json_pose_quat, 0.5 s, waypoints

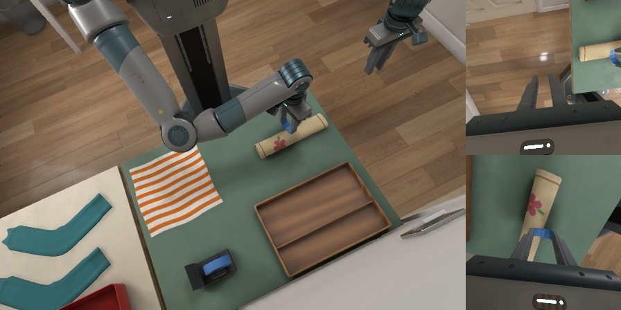R 456 160 830, 0 0 -100, -98 -19 0, 45. L 460 442 958, 0 0 -100, 0 -100 0, 26. Base. Camera 841 -117 1702, -39 6 -92, 41 91 -11
{"right": {"position": [0.456, 0.160, 0.830], "rotation": [0.002, 0.771, -0.637, -0.001], "gripper": 0.045}, "left": {"position": [0.460, 0.442, 0.958], "rotation": [0.000, 1.000, 0.001, 0.001], "gripper": 0.026}, "base": [0.000, 0.000, 0.000]}

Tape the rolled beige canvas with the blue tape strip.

{"right": {"position": [0.453, 0.159, 0.807], "rotation": [-0.001, 0.771, -0.637, 0.002], "gripper": 0.048}, "left": {"rotation": [0.000, 1.000, 0.000, 0.002]}}
